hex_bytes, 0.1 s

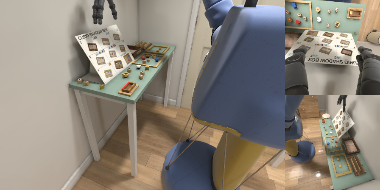R -201 119 957, 0 100 0, -37 0 -93, 152, tips 0 -92 177, 15 90 178, -15 90 178. Base. Camera 1258, 0 56 83, 100 -1 0

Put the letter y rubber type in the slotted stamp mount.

7F67E58087F580580000080080C8008007F48008007F4800800800800
